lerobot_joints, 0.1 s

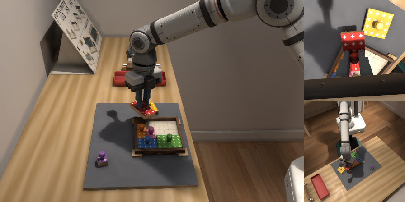R joints 13 36 86 0 58 25, 646 -138 93, 1 0 -100, -63 -78 -1, 16. Torso joints 430. Camera 428 635 639, 20 -81 -55, -96 -26 4
{"j1.pos": 13.4, "j2.pos": 36.3, "j3.pos": 85.8, "j4.pos": 0.2, "j5.pos": 57.6, "j6.pos": 25.2, "grip.pos": 15, "t1.pos": 430.0}

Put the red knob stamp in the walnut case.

{"j1.pos": 13.7, "j2.pos": 31.9, "j3.pos": 93.6, "j4.pos": 0.1, "j5.pos": 54.5, "j6.pos": 34.4, "grip.pos": 0, "t1.pos": 430.0}
